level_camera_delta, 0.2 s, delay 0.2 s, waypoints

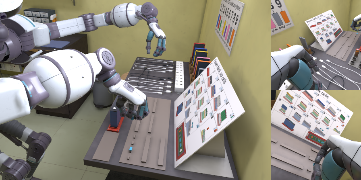R 11 492 628, 2 100 0, 95 -2 -31, 0, tips 24 45 133, 27 69 136, 9 56 79. L 116 408 1155, -21 95 -22, -73 0 68, 30, tips 21 -32 153, 30 -83 155, 6 -83 154. Base. Camera 578, 2 50 87, 100 -4 0

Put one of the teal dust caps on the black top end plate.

R460474556500500500501t501504498i501495498m500499501 L500500499501498500499t500500501i500500500m500500500 B500500500
